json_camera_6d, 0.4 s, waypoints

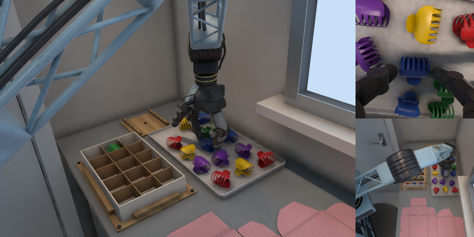R 90 58 928, 7 89 46, -60 -33 73, 49, tips 0 -38 176, 30 124 157, 0 35 178, -30 124 157. Base. Camera 527, -8 -89 -46
{"arm": {"position": [0.090, 0.058, 0.928], "rotation": [-0.798, 0.326, -0.507, -0.598, -0.330, 0.730], "gripper": 0.049, "thumb": [0.000, -0.038, 0.176], "index": [0.030, 0.124, 0.157], "middle": [0.000, 0.035, 0.178], "ring": [-0.030, 0.124, 0.157]}, "base": [0.000, 0.000, 0.000]}

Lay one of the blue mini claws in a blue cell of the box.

{"arm": {"position": [0.089, 0.058, 0.928], "rotation": [-0.798, 0.326, -0.507, -0.599, -0.330, 0.730], "gripper": 0.040, "thumb": [0.000, -0.034, 0.176], "index": [0.030, 0.124, 0.157], "middle": [0.000, 0.031, 0.178], "ring": [-0.030, 0.125, 0.157]}, "base": [0.000, 0.000, 0.000]}
